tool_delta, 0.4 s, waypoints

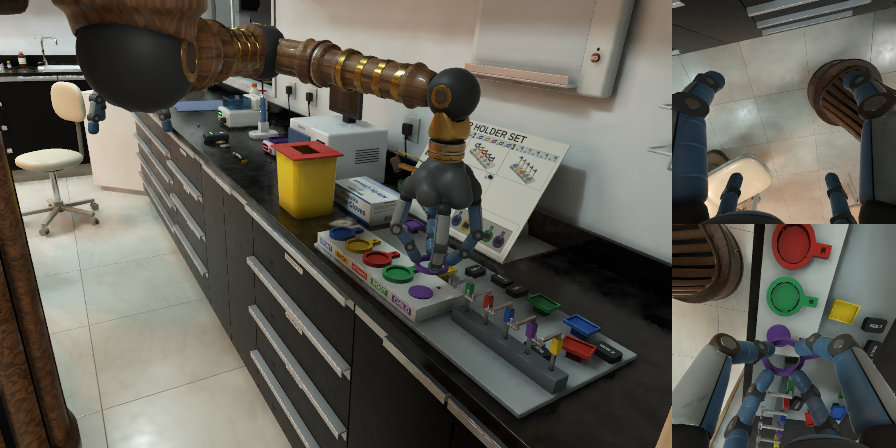R 189 385 784, 0 100 0, 100 0 -10, 42, tips 0 -30 178, 33 0 178, -1 32 178, -32 -1 178. L -486 242 1184, 0 100 0, 90 0 -45, 195, tips 0 110 179, 110 0 179, 0 -110 179, -110 0 179. Base. Camera 506, 1 39 92, 100 -4 0

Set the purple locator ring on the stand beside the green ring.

R501484531500500546485t500509496i483500492m501485493r516501493 L500500500 B500500500
